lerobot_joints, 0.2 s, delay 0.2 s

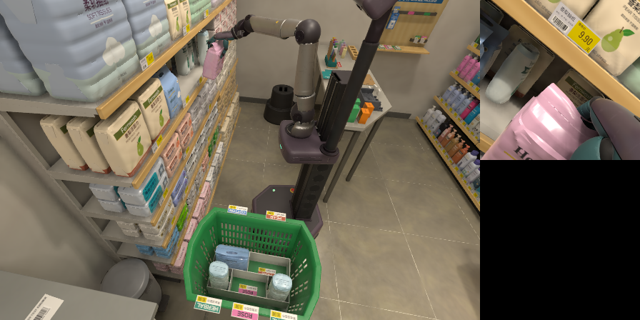R joints 37 9 -16 86 -125 -48 113, 502 -323 1261, 37 -6 -93, 92 -14 38, 51, tips 16 17 124, 20 90 128, 4 78 126, -13 85 122, -28 86 109. Torso joints 683. Base. Camera 381 964 1702, -1 -72 -69, -100 0 2
{"j1.pos": 36.5, "j2.pos": 9.2, "j3.pos": -15.6, "j4.pos": 86.5, "j5.pos": -125.1, "j6.pos": -48.0, "j7.pos": 113.0, "grip.pos": 54, "thumb_x.pos": 15.9, "thumb_y.pos": 17.4, "thumb_z.pos": 124.4, "index_x.pos": 20.5, "index_y.pos": 89.7, "index_z.pos": 128.3, "middle_x.pos": 3.7, "middle_y.pos": 78.1, "middle_z.pos": 125.6, "ring_x.pos": -12.5, "ring_y.pos": 84.8, "ring_z.pos": 121.6, "little_x.pos": -27.8, "little_y.pos": 85.5, "little_z.pos": 108.9, "t1.pos": 682.9, "forward.pos": 0.0, "left.pos": 0.0, "turn_left.pos": 0.0}

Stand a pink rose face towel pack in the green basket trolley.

{"j1.pos": 32.3, "j2.pos": -0.1, "j3.pos": -12.0, "j4.pos": 102.4, "j5.pos": -121.0, "j6.pos": -49.3, "j7.pos": 101.1, "grip.pos": 38, "thumb_x.pos": 15.9, "thumb_y.pos": 34.5, "thumb_z.pos": 121.4, "index_x.pos": 20.4, "index_y.pos": 90.8, "index_z.pos": 127.3, "middle_x.pos": 3.8, "middle_y.pos": 71.7, "middle_z.pos": 123.9, "ring_x.pos": -12.5, "ring_y.pos": 83.8, "ring_z.pos": 121.6, "little_x.pos": -27.9, "little_y.pos": 85.4, "little_z.pos": 108.9, "t1.pos": 683.0, "forward.pos": 0.0, "left.pos": 0.0, "turn_left.pos": 0.0}
